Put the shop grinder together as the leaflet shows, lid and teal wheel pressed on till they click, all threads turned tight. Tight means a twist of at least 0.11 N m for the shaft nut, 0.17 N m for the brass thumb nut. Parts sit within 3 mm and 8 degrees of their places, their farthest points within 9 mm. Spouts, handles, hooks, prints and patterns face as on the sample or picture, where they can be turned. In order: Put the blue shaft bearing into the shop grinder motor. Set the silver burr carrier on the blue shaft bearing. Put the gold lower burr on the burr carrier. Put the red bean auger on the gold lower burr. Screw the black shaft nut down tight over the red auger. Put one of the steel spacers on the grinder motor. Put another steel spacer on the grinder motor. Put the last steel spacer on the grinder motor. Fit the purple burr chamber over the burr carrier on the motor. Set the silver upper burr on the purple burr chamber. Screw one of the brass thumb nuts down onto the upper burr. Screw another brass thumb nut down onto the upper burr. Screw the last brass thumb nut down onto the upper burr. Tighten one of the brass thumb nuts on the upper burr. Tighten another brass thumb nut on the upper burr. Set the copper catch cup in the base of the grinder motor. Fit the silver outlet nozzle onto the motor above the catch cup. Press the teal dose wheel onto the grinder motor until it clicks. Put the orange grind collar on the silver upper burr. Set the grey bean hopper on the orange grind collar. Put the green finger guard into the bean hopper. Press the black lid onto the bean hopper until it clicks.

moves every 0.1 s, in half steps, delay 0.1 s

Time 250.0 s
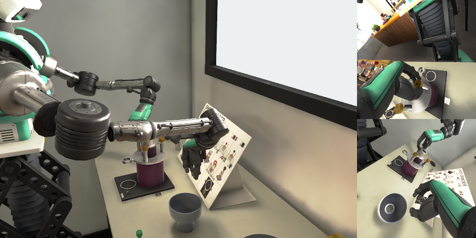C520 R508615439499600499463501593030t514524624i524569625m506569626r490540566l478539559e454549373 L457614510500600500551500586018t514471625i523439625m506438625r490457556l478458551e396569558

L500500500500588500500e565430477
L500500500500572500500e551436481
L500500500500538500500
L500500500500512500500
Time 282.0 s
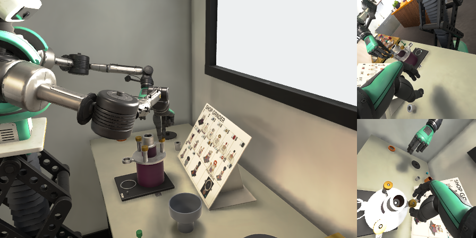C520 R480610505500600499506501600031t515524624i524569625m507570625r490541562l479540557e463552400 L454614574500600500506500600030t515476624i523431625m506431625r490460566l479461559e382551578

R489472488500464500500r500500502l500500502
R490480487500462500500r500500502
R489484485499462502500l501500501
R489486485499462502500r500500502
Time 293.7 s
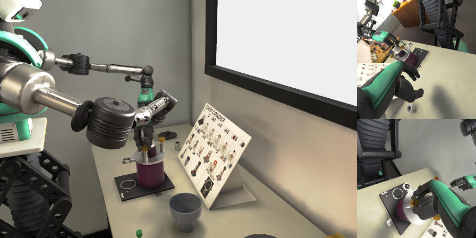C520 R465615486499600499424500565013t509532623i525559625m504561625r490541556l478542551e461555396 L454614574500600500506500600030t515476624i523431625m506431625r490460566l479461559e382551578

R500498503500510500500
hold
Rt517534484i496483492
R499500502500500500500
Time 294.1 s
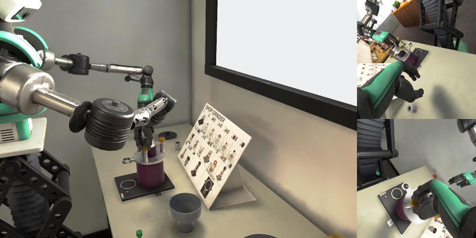C520 R465615486499600499427500569013t509532623i525559625m504561625r490543556l478542551e461555394 L454614574500600500506500600030t515476624i523431625m506431625r490460566l479461559e382551578

hold
Rt518534484i495482492
hold
hold
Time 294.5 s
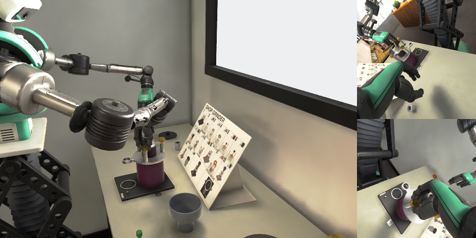C520 R465615486499600499427500568013t510532624i526559625m504561625r490543556l478542551e461555395 L454614574500600500506500600030t515476624i523431625m506431625r490460566l479461559e382551578

R497498500498498499500t511522493i496489496m501490496
Rt501504499i499498499m500498499
Rt499500500i500501500m500501500
R498498499500502500500t499499500m500502500
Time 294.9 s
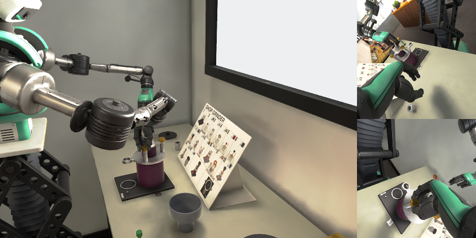C520 R465615487499600499426500567016t510530624i525560625m504562625r490543556l478542551e461555395 L454614574500600500506500600030t515476624i523431625m506431625r490460566l479461559e382551578

Rt500499500i500502500m500502500
R500500500500500500500t501499500i500502500m500502500
R500500500t503494500i500508500m500507500r500498502l500499502
R500496500t505494500i499507500m501507500r500499504l500499503
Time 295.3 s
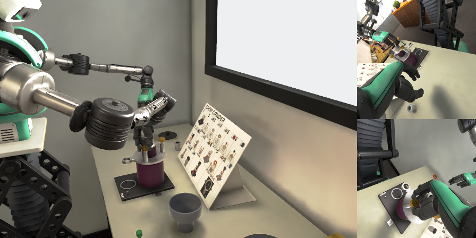C520 R465615487499600499427500568020t510528624i526563625m504564625r490543556l478542551e461555395 L454614574500600500506500600030t515476624i523431625m506431625r490460566l479461559e382551578

R500482500500502500500t504496500m502504500r500497505l501497504
R500466500t503500500i498501500m502500500r500499506l501499505
R498450499i499500500
R498444499r500500504l500500503
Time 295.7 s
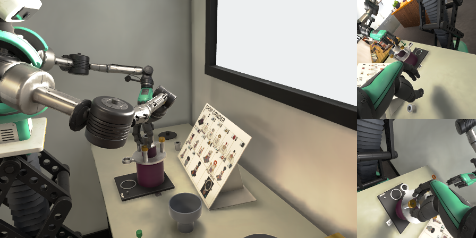C520 R465611487499600499427500568030t514524624i524569625m506569625r490540562l479539556e461554394 L454614574500600500506500600030t515476624i523431625m506431625r490460566l479461559e382551578

R500452500
R500468500r500500502l500500502
R500484500
R500494500r500500501
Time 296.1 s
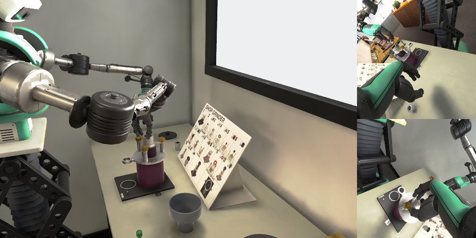C520 R465602487499600499427500568029t515524624i524569625m506569625r490540565l478539559e462551393 L454614574500600500506500600030t515476624i523431625m506431625r490460566l479461559e382551578

hold
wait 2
R500498500 L500498500
Re504500498 Le496506505
Re507508498 L500496500e495512506
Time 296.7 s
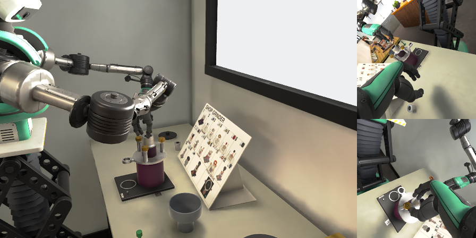C520 R465602487499600499427500568029t515524624i524569625m506569625r490540566l478539559e462551393 L454614574500600500506500600030t515476624i523431625m506431625r490460566l479461559e382551578

R498500499e507518498 Le494520510
Re507522498 Le494522510
Re508526499 Le492526512
Re510528501 Le492528512
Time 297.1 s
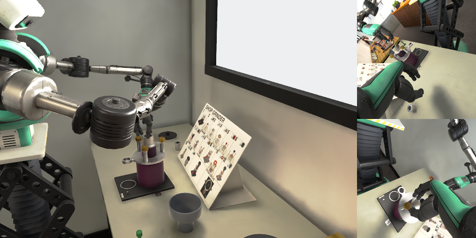C520 R465602486499600499427500568029t515524624i524569625m506569625r490540566l478539559e463554393 L454614574500600500506500600030t515476624i523431625m506431625r490460566l479461559e381554579

Re511528499 Le494530513
Re511530499 Le495530512
Re511530502 Le495530512
Re511528502 L500498500e497530510
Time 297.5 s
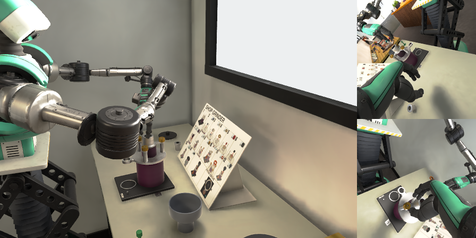C520 R465602487499600499427500569029t515524624i524569625m506569625r490540566l478539559e465560393 L454614574500600500506500600030t515476624i523431625m506431625r490460566l479461559e379560582

Re511526502 Le498528509
R498498499e509522502 Le499524507
R498500499e507518501 L500500500e499518507
Re506512502 Le500512503
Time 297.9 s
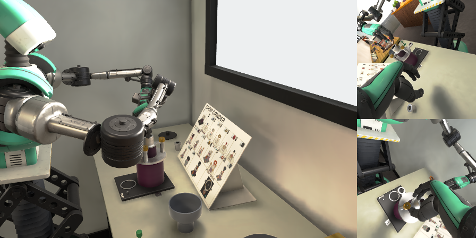C520 R465602487499600499427500569029t515524624i524569625m506569625r490540566l478539559e467565393 L454614574500600500506500600030t515476624i523431625m506431625r490460566l479461559e379566584

R500502500
hold
hold
hold
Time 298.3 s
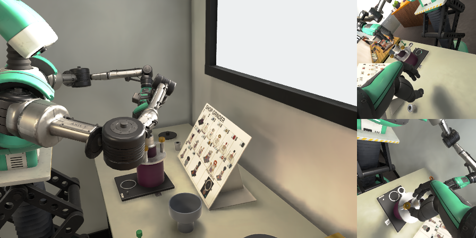C520 R465602487499600499427500568029t515524624i524569625m506569625r490540566l478539559e468566393 L454614574500600500506500600030t515476624i523431625m506431625r490460566l479461559e379568584

hold
R503488497m500501500 L504490501502496501500t500503500i500497500m500496500
R509476492500504500500 L509478502500488503500t500509500i500491500m500491500
R524480481500508500500 L517478504500478503500t500514500i500486500m500486500
R537496469498514499500 L525488505500470506500t500515500i500485500m500485500
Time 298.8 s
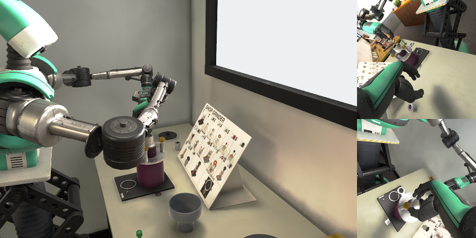C520 R466599486499600499428500569030t515524624i524569625m506570625r490540566l478539559e468566392 L455612574499600500503500600036t515479624i523427625m506427625r490460566l479461559e379567584

R556514453500520500500 L532500506499464507500
R571526442500524500500 L534508506499462507500
R580534434500528500500 L533514507499460507500
R580534434500528500500 L533514507498460506500
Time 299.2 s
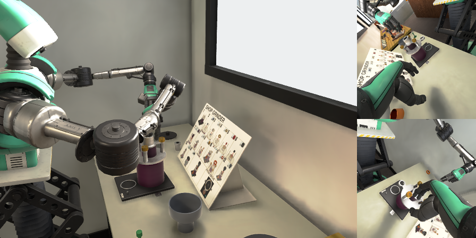C520 R477601477499600499437500578030t515524624i524569625m506570625r490540566l478539559e465566385 L461611575495600499479500598065t515493624i523413625m506413625r490460566l479461559e382567583

R579534436500528500500e480498459 L533514507498460506500
R573532439498526499500 L535514509498460506500
R563530448498522499500 L535514509498460506500
R548526459500518500500 L535514509496460505500
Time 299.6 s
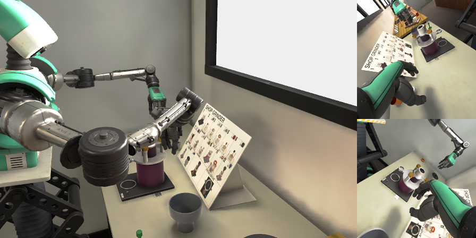C520 R493608464499600499454500589030t515524624i524569625m506570625r490540566l478539559e461566376 L468614577491599495453500588066t515494624i523413625m506413625r490460566l479461559e384568582

R532524472500512500500 L532514509496460505500e501500498
R520518483 L531514510496458505500e503498500
R509510492500504497500 L532512509496460505500
L532514509495460503500
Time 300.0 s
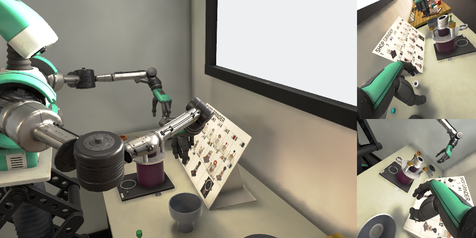C520 R500613458499600499462500592030t515524624i524569625m506570625r490540566l478539559e459567374 L474617578489599489429500571066t515494624i523413625m506413625r490460566l479461559e385569582

R500502500500500500500 L532514509495460503500
L532514509495460503500
L533514507495460503500
L532514509493460502500
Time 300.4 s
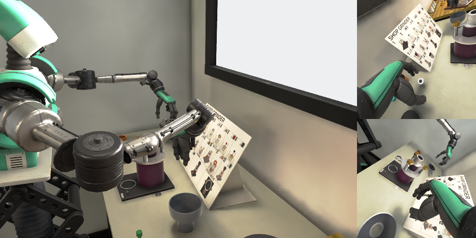C520 R501614458499600499463500593030t515524624i524569625m506570625r490540566l478539559e459567374 L481619580490598482412500548066t515494624i523413625m506413625r490460566l479461559e386570581

L532514509493460502500
L532514509494460500500
L532514509494460500500
L530512508494460500500e502498501
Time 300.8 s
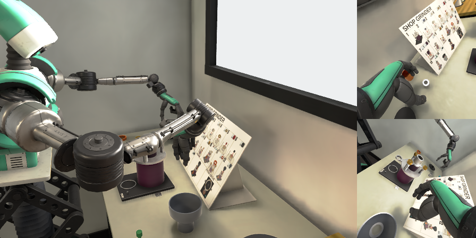C520 R501614458499600499463501593030t515524624i524569625m506570625r490540566l478539559e459567374 L488622582494597475402500521066t515494624i523413625m506413625r490460566l479461559e387571580

L530514508493458499500e503496503
L532512509493458499500
L530514508493460499500
L530512508493460499500
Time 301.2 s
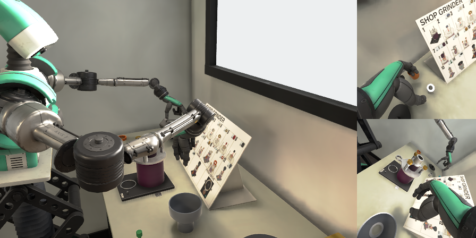C520 R501614458499600499463501593030t515524624i524569625m506570625r490540566l478539559e459567374 L495625583503595469400500492066t515494624i523413625m506413625r490460566l479461559e388571580

L530514508494460498500
L530512508494460498500
L530514508494460498500
L530514508493458496500
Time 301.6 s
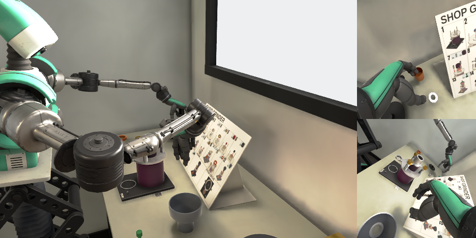C520 R501614458499600499463501593030t515524624i524569625m506570625r490540566l478539559e459567374 L501628585513593466406500465066t515494624i523413625m506413625r490460566l479461559e390572579

L530514508494458495500
L529514506495460496500
L530512505495460496500
L530514505494458495500
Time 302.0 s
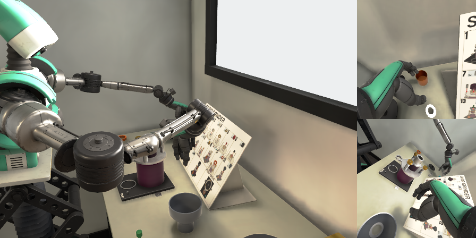C520 R501614458499600499463501593030t515524624i524569625m506570625r490540566l478539559e459567374 L508631586525591468420500440066t515494624i523413625m506413625r490460566l479461559e394572577

L532514506494458495500
L530516508495458493500
L530514505497460495500e536504470
L529516503497462495500
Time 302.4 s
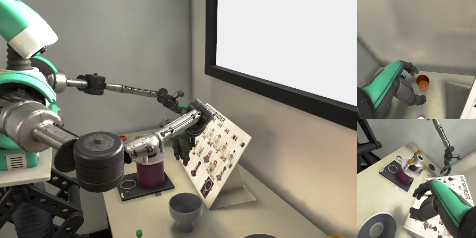C520 R501614458499600499463501593030t515524624i524569625m506570625r490540566l478539559e459567374 L515634588537589473441500420066t515494624i523413625m506413625r490460566l479461559e399574572

L526516504497466495500
L520520504498470496500
L516514503498478496500
L510510501500486497500
